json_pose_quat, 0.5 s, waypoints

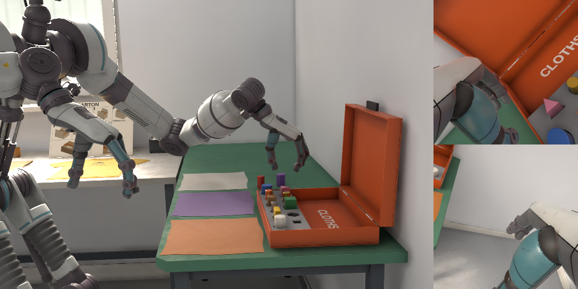R 538 -297 223, 0 0 -100, 100 1 0, 119, tips 21 -14 152, 30 130 154, 6 130 155. L 725 366 125, -5 13 -99, -97 -24 2, 46, tips 21 -25 154, 30 -91 155, 6 -91 155. Camera 1138 -1027 461, -42 89 -18, 91 42 -4
{"right": {"position": [0.538, -0.297, 0.223], "rotation": [0.002, -0.704, -0.710, 0.000], "gripper": 0.119, "thumb": [0.021, -0.014, 0.152], "index": [0.030, 0.130, 0.154], "middle": [0.006, 0.130, 0.155]}, "left": {"position": [0.725, 0.366, 0.125], "rotation": [0.036, -0.786, 0.613, 0.063], "gripper": 0.046, "thumb": [0.021, -0.025, 0.154], "index": [0.030, -0.091, 0.155], "middle": [0.006, -0.091, 0.155]}}

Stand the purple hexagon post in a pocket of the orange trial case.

{"right": {"rotation": [0.001, -0.704, -0.710, 0.001]}, "left": {"position": [0.660, 0.535, 0.113], "rotation": [0.001, -0.735, 0.678, 0.004], "thumb": [0.021, -0.026, 0.154]}}
